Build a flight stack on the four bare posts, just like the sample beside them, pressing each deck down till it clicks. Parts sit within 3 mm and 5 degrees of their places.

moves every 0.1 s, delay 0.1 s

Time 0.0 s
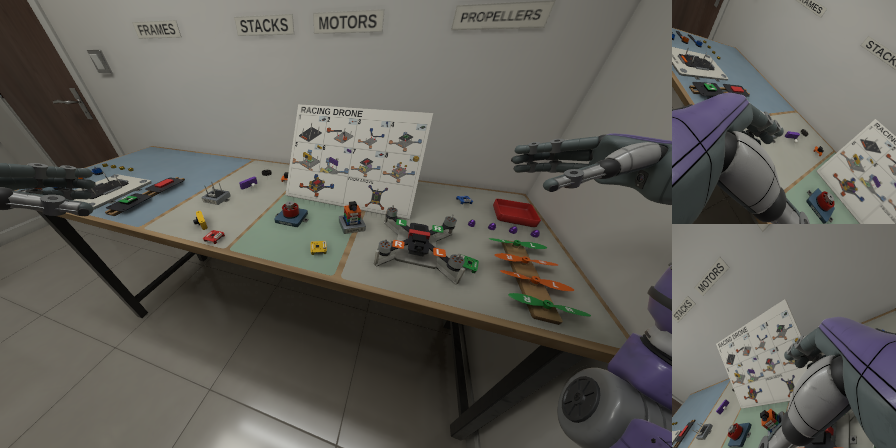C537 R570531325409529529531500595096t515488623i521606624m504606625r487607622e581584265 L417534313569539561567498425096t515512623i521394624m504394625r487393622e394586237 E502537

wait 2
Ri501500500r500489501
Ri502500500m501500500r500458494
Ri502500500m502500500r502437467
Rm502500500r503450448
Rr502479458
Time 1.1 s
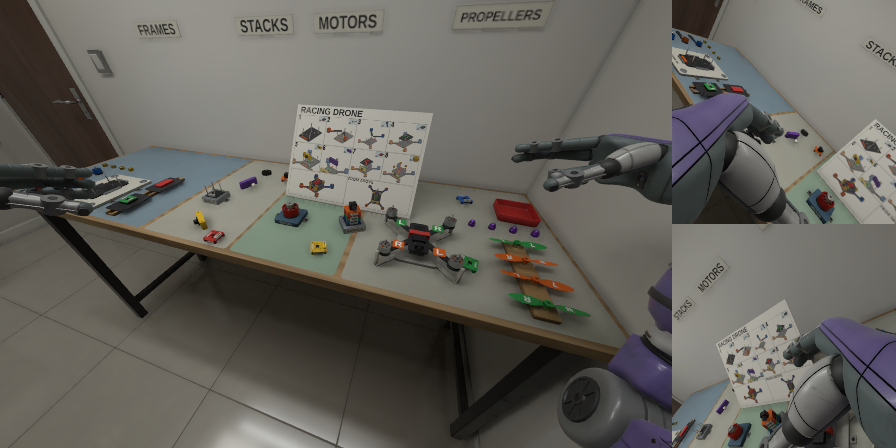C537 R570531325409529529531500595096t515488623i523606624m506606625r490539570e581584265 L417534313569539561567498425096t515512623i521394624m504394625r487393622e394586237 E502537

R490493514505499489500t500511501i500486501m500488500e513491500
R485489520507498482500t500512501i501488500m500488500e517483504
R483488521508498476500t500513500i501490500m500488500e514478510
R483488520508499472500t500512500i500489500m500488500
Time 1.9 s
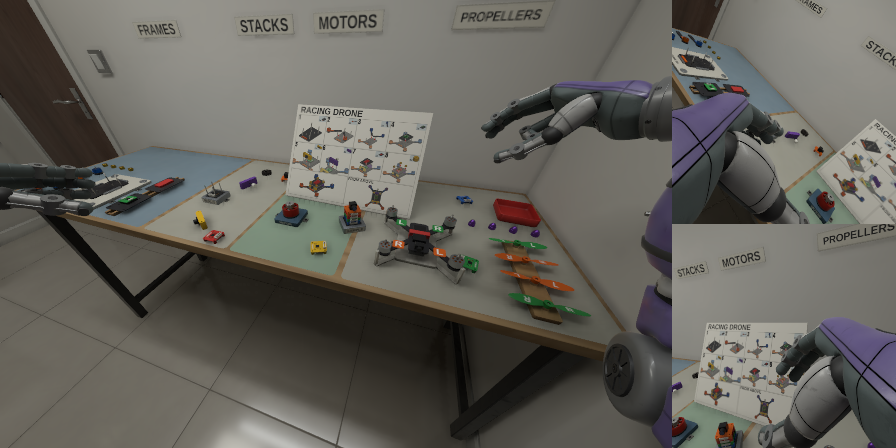C537 R560525338437569535518470594054t515512624i524581626m506582625r490540566e590569271 L417534313569539561567498425096t515512623i521394624m504394625r487393622e394585237 E502537

R486492514507499471500t501518498i499489499m500490498r500500497
R485492515507498471500t500503500i500498500m500498500r500500499
R483492517508496472500t500496500i500503500m500502500r500500501
R479489525507490477500
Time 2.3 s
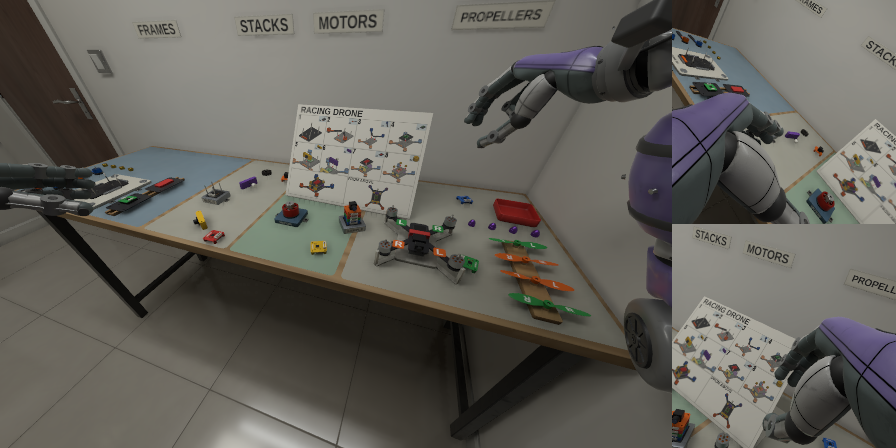C537 R555522345471586542500456590036t516523624i523574625m506575624r490540565e592558276 L417534313569539561567498425096t515512623i521394624m504394625r487393622e394585238 E502537

R474485535503482484500
R471483542496478488500
R471482542491478488500
R473484537491482487500
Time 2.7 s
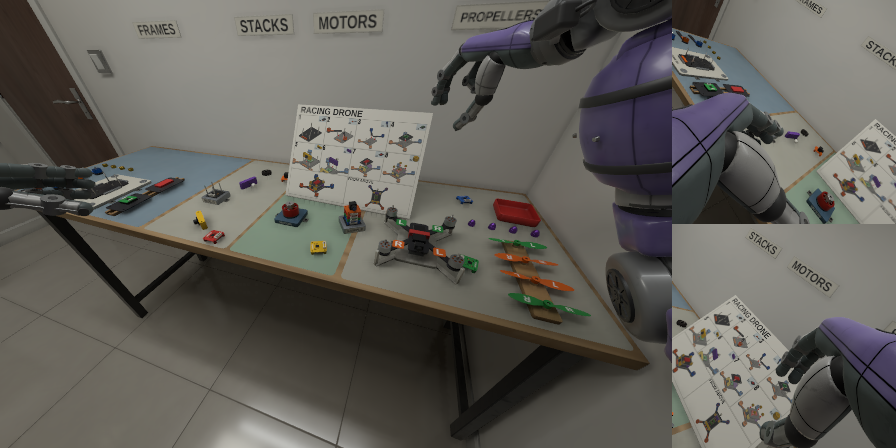C537 R546517358487591540468458585050t515515624i524579625m506580625r490540566e584545285 L417534313569539561567498425096t515512623i521394624m504394625r487393622e394585238 E502537

R477487529493487487500
R484491519496492489500
R492496508
hold
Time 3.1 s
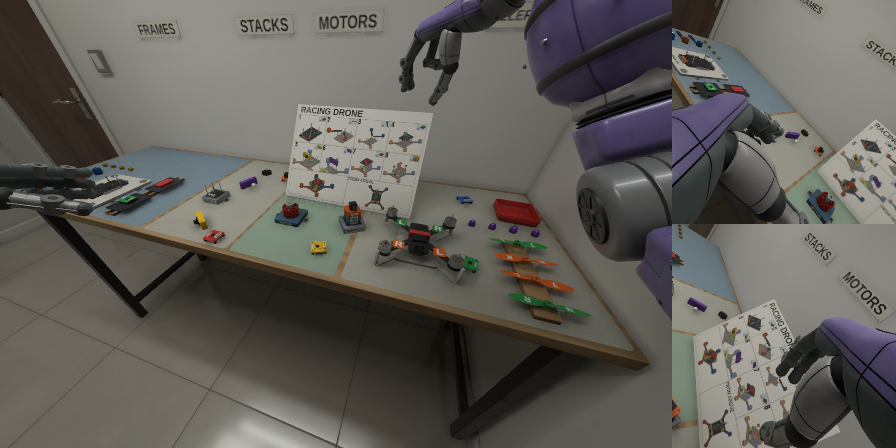C537 R537511371499596528444476579050t515515624i524579625m506580625r490540566e570524292 L417534313569539561567498425096t515512623i521394624m504394625r487393622e394585237 E502537

hold
hold
B503502497
B513506487
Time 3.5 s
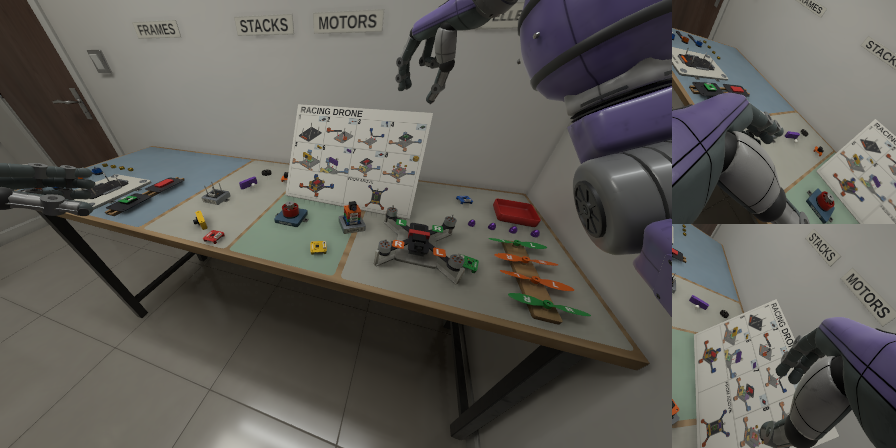C537 R537512371498596528444476579050t515515624i524579625m506580625r490540566e569524293 L416534313569539561567498425096t515512623i521394624m504394625r487393622e394585237 E502537

B527512474
B541518462
B550522453
B554523450
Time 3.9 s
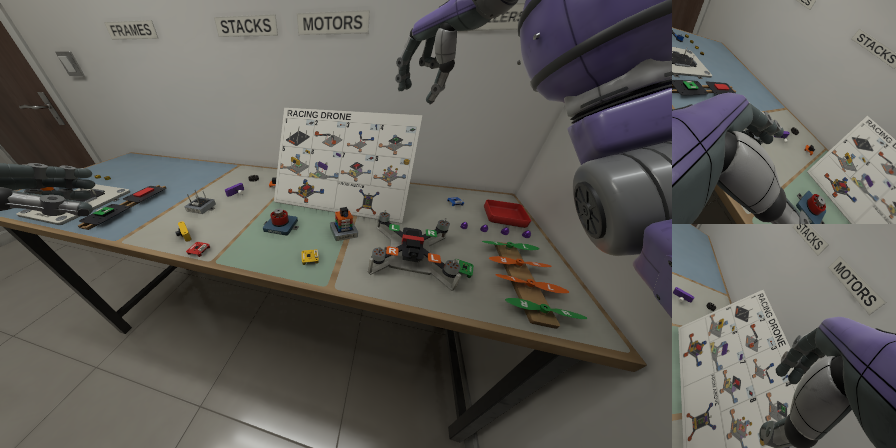C536 R537511371498596529444475579050t515515624i524579625m506580625r490540566e569525293 L416533313569538561567499425096t515512623i521394624m504394625r487393622e394586238 E502537

R501499499 B554523449
B547521456
B537517464
B525511476
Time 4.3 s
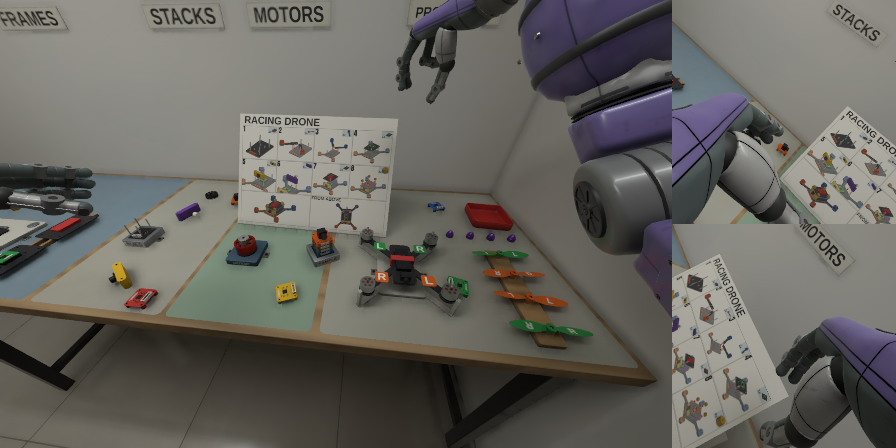C537 R537512371498596528444476579050t515515624i524579625m506580625r490540566e570524293 L417534313569539561567498425096t515512623i521394624m504394625r487393622e394585240 E502537

B511505488
hold
B499500500
B501500499
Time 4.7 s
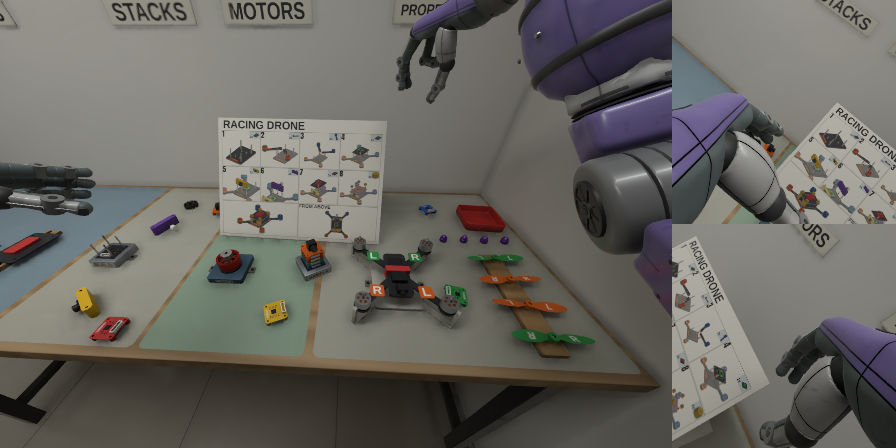C537 R537511371498596528444476579050t515515624i524579625m506580625r490540566e569524293 L416534313569539561567498425096t515512623i521394624m504394625r487393622e394585238 E502537

B503501497
B505502496
B505503496
B506503495
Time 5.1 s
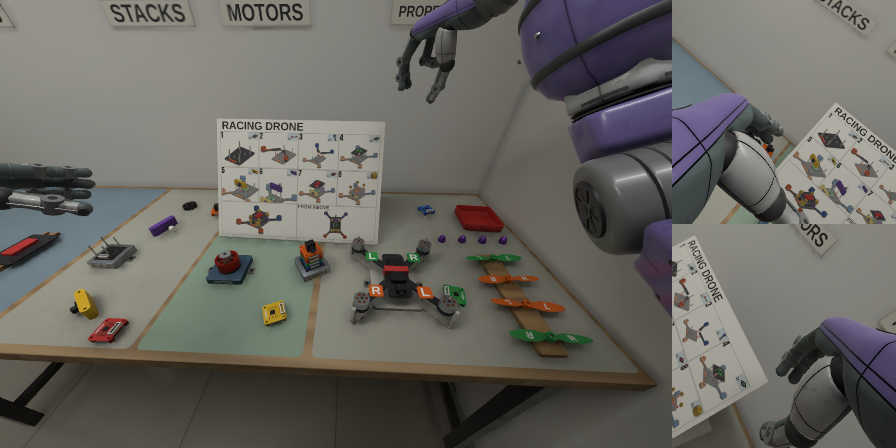C537 R537512371498596528444476579050t515515624i524579625m506580625r490540566e569524292 L416534313569539561567498425096t515512623i521394624m504394625r487393622e394585237 E502537

B506503494
B507503493
B507504493
B508504493
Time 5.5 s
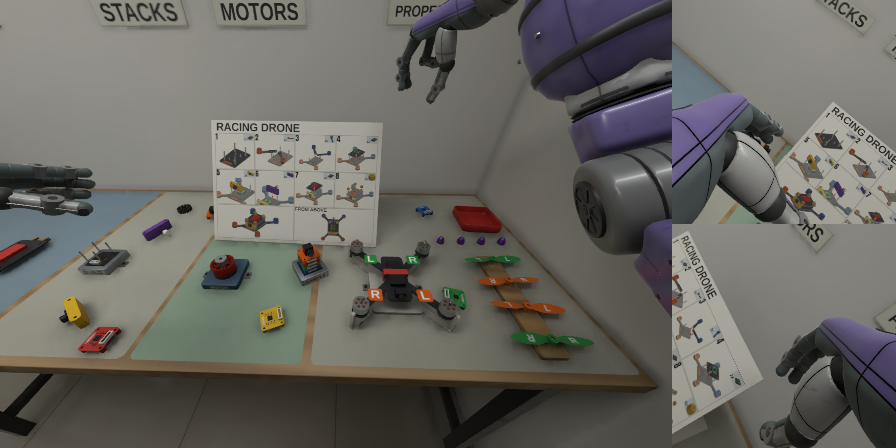C537 R537512371498596528444476579050t515515624i524579625m506580625r490540566e570524292 L417534313569539561567498425096t515512623i521394624m504394625r487393622e394585237 E502537

B508504492
B509504492
B509504491
B510504491
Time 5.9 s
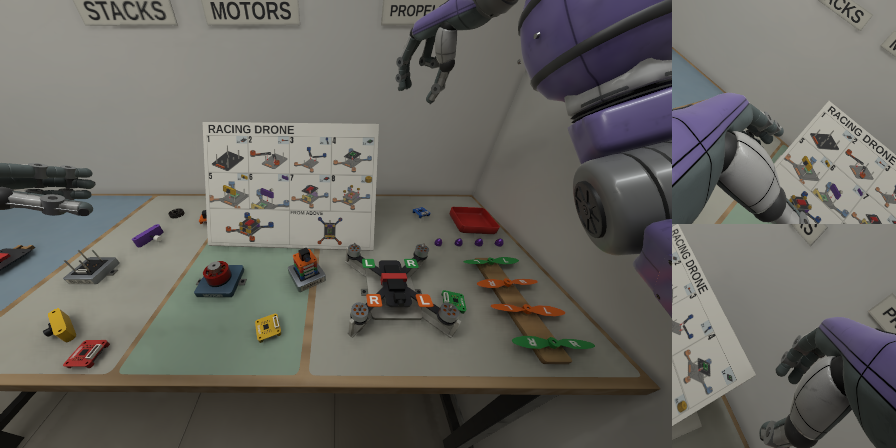C537 R537511371498596528444476579050t515515624i524579625m506580625r490540566e569524293 L417534313569539561567498425096t515512623i521394624m504394625r487393622e394585238 E502537

B510505490
B510505491
B509505491
B510505490
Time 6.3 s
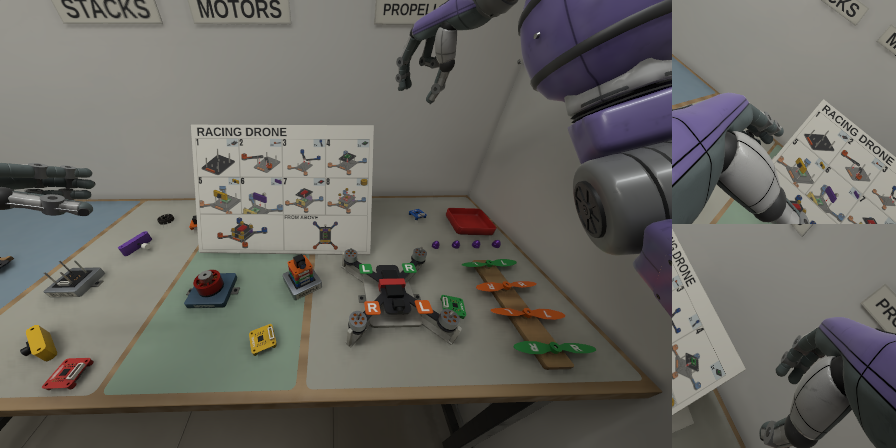C537 R537512371498596528444476579050t515515624i524579625m506580625r490540566e570524292 L417534313569539561567498425096t515512623i521394624m504394625r487393622e394585237 E502537

B510505490
B510504491
B509504491
B509504491
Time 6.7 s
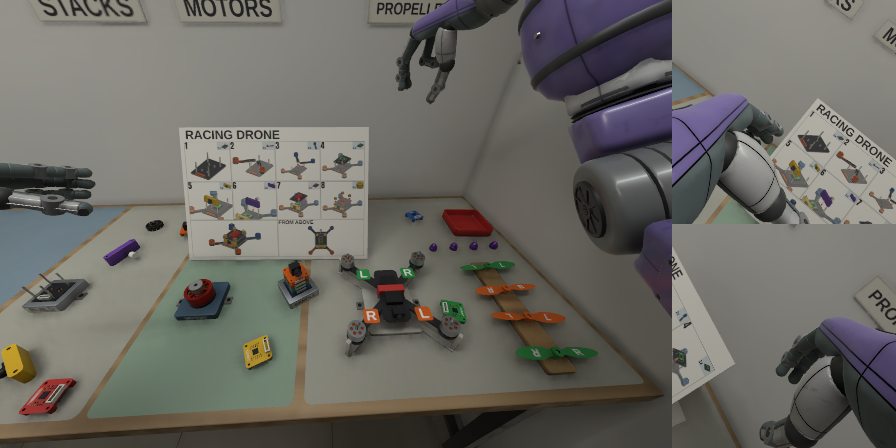C537 R537512371498596528444476579050t515515624i524579625m506580625r490540566e570524292 L417534313569539561567498425096t515512623i521394624m504394625r487393622e394585237 E502537

B509504491
B508504492
B508504493
B507504493
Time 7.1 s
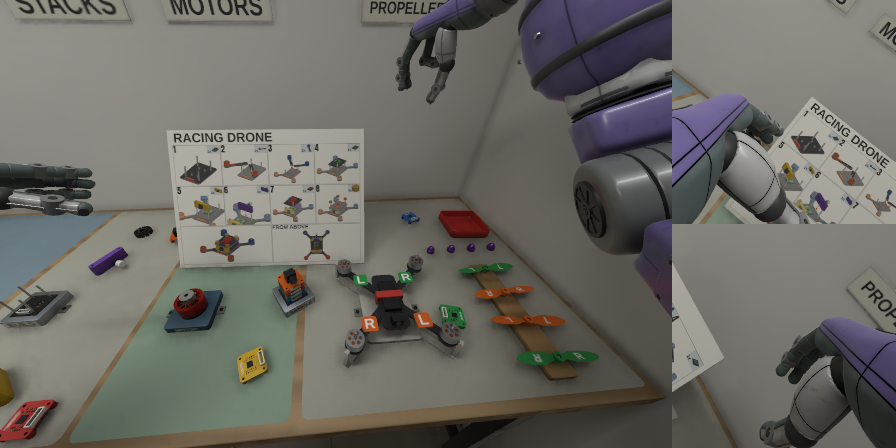C537 R537512371498596528444476579050t515515624i524579625m506580625r490540566e570524293 L417534313569539561567498425096t515512623i521394624m504394625r487393622e394585238 E502537

B507503494
B506503494
B505503495
B504502496
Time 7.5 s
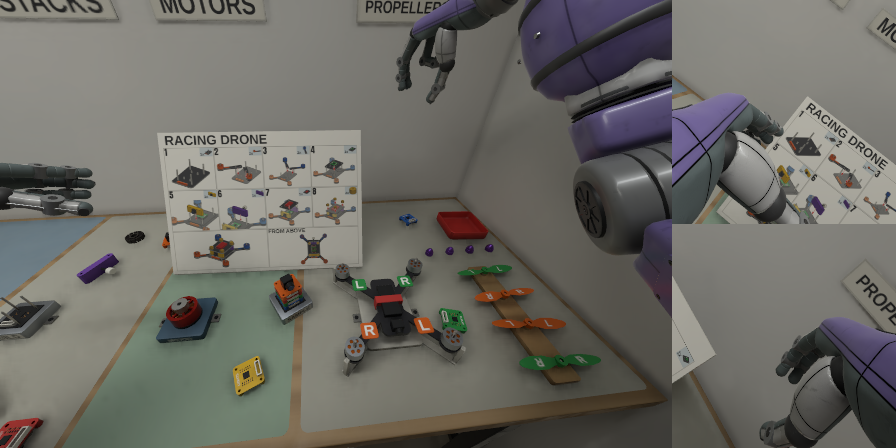C537 R537511371498596528444476579050t515515624i524579625m506580625r490540566e570524292 L417534313569539561567498425096t515512623i521394624m504394625r487393622e394585237 E502537

B504501497
B503501497
B502501498
hold
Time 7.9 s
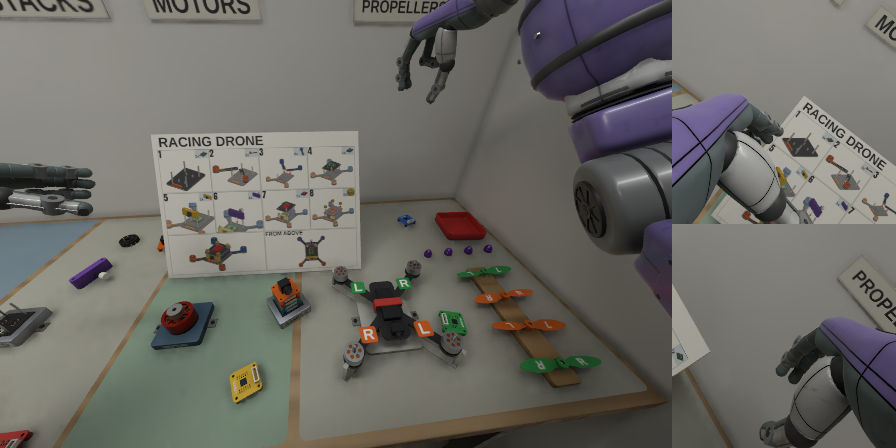C537 R537512371498596528444476579050t515515624i524579625m506580625r490540566e569524292 L416534313569539561567498425096t515512623i521394624m504394625r487393622e394585237 E502537

hold
hold
hold
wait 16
R502512508501500500500 L500494509499499506500
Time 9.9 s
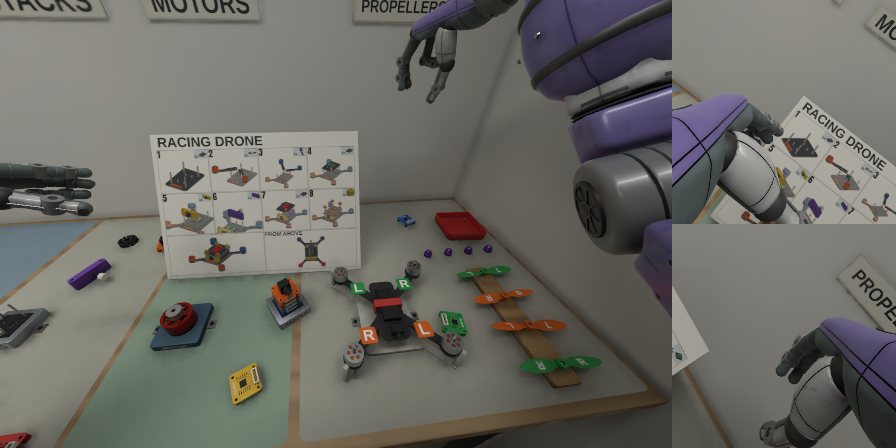C537 R537511371498596528444476579050t515515624i524579625m506580625r490540566e570524293 L417534313569539561567498425096t515512623i521394624m504394625r487393622e394585237 E502537

R504526517504501500500 L500489519497498513500
R507539524510502501500 L500486523495498520500
R509547528518503501500 L501486523494497524500
R510550528520503501500 L502486521494496526500
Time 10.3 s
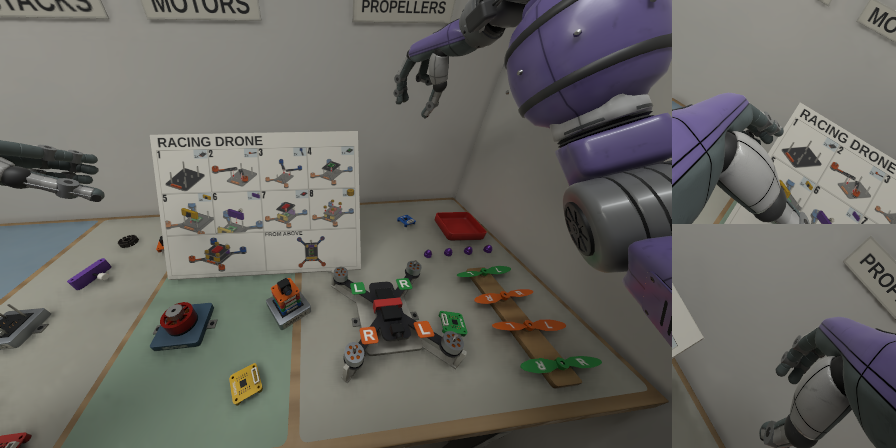C537 R538521377498594535445470578050t515515624i524579625m506580625r490540566e571533292 L416530319561552560567507426096t515512623i521394624m504394625r487393622e386574240 E502537

R509550526518502501500 L502487520494496526500
R508543519511502501500 L501489516495497522500e484437502
R508536511 L499492512496497517500e495461509
R507531508499501500500 L499493511497497515500e505486524
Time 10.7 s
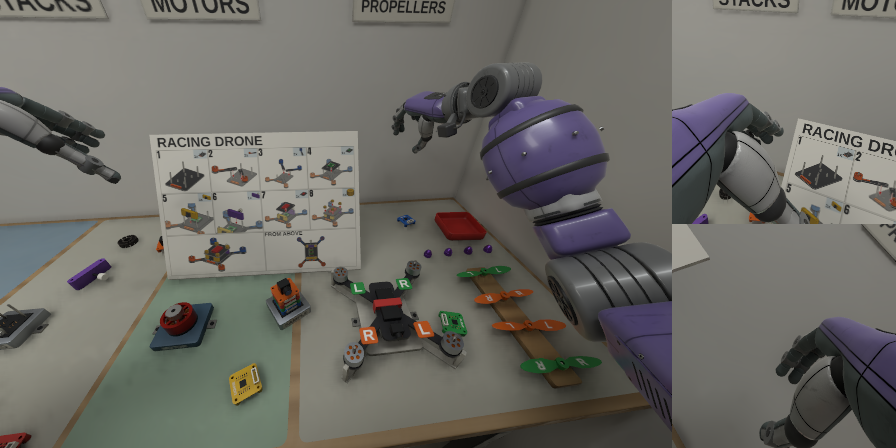C537 R542541389499583556449452571050t515515624i524579625m506580625r490540566e575554288 L416526327534575557565524428096t515512623i521394624m504394625r487393622e375546241 E502537

R508533503493502500500 L502488514496499516500e515501543
R510536496484502500500 L506478523496501519500e523495555
R512538492476502501500 L511467524496502521500e527482555
R511536491472502501500 L516460514496502520500e527472547
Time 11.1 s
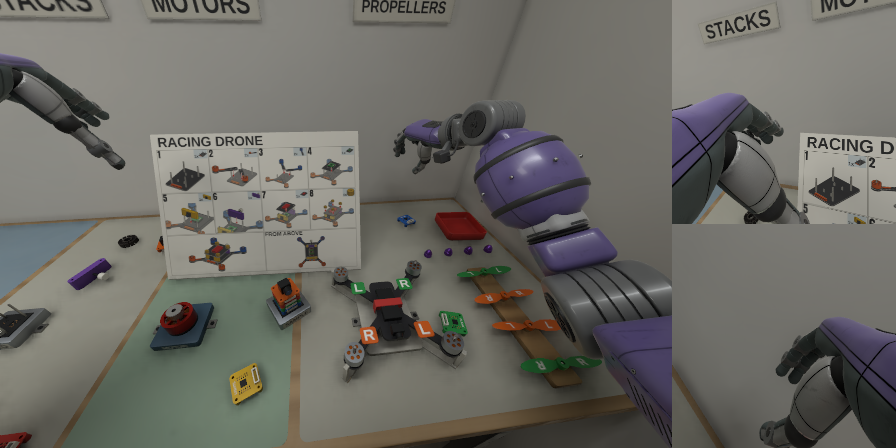C537 R546557389500590543451463579050t515515624i524579625m506580625r490540566e575556287 L416519336510585552557537427096t515512623i521394624m504394625r487393622e383539263 E502537

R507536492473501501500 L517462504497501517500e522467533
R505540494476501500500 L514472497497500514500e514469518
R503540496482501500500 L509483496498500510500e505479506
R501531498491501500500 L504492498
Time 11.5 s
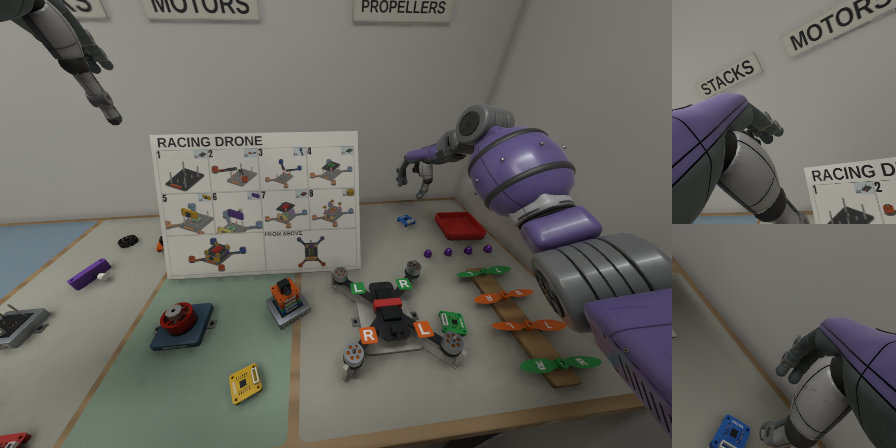C537 R549573385499600510452491587050t515515624i524579625m506580625r490540566e570550291 L421506337492588547548545425096t515512623i521394624m504394625r487393622e389529272 E502537

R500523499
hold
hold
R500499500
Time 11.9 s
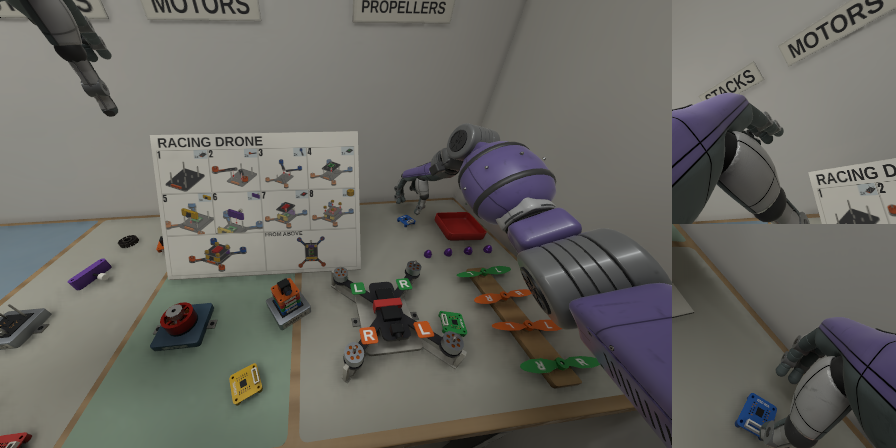C537 R549583384499600501453498588050t515515624i524579625m506580625r490540566e568550291 L422505337489588547546547424096t515512623i521394624m504394625r487393622e390527273 E502537

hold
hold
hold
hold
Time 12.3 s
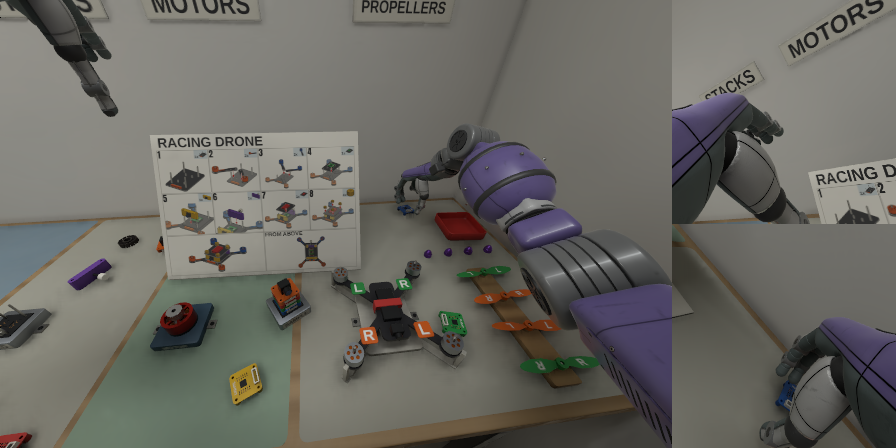C537 R549583384499600502453498588050t515515624i524579625m506580625r490540566e568551291 L422505337489587547546547424096t515512623i521394624m504394625r487393622e390527273 E502537

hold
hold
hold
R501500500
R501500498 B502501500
